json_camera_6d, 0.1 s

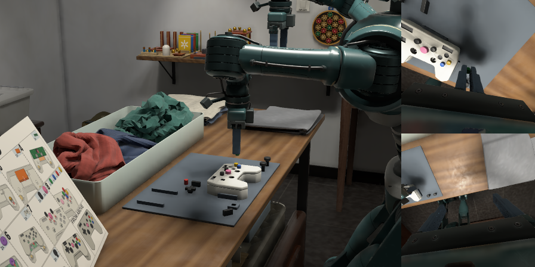R 240 -253 1707, 1 96 29, 37 -27 89, 110. L 98 42 1517, 1 96 29, 9 -29 95, 8. Base. Camera 1381, -1 -96 -29
{"right": {"position": [0.240, -0.253, 1.707], "rotation": [-0.929, -0.101, 0.357, 0.371, -0.269, 0.889], "gripper": 0.110}, "left": {"position": [0.098, 0.042, 1.517], "rotation": [-0.996, -0.022, 0.091, 0.093, -0.291, 0.952], "gripper": 0.008}, "base": [0.000, 0.000, 0.000]}

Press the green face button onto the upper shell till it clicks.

{"right": {"position": [0.240, -0.253, 1.707], "rotation": [-0.929, -0.101, 0.357, 0.371, -0.270, 0.889], "gripper": 0.110}, "left": {"position": [0.088, 0.049, 1.473], "rotation": [-0.975, 0.072, -0.210, -0.222, -0.274, 0.936], "gripper": 0.000}, "base": [0.000, 0.000, 0.000]}
